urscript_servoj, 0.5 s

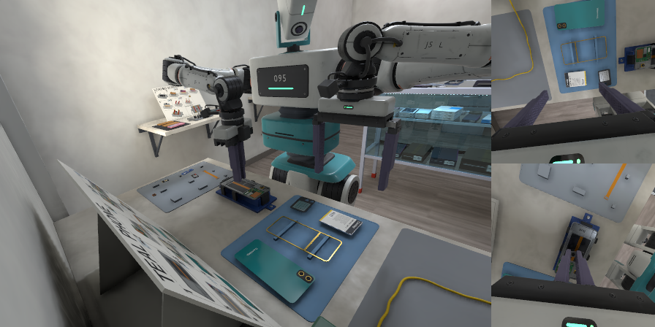R joints 104 13 -101 104 101 -79 167, 376 3 73, 0 0 -100, -98 -21 0, 13. L joints 118 76 -102 129 105 -98 53, 328 309 142, 0 0 -100, -2 -100 0, 128. Torso joints 343. Base. Camera 798 489 393, -63 -67 -40, -70 71 -10
servoj([1.8100, 0.2274, -1.7639, 1.8158, 1.7643, -1.3852, 2.9077]) # right
rq_move(229) # right
servoj([2.0543, 1.3200, -1.7721, 2.2501, 1.8320, -1.7040, 0.9197]) # left
rq_move(0) # left
set_torso([0.343])
set_base([0.000, 0.000, 0.0000])

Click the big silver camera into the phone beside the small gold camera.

servoj([2.1811, -0.1078, -2.0881, 1.7119, 2.2076, -1.0100, 3.0114]) # right
rq_move(241) # right
servoj([2.0529, 1.3211, -1.7717, 2.2505, 1.8313, -1.7025, 0.9190]) # left
set_base([0.000, 0.000, 0.0002])
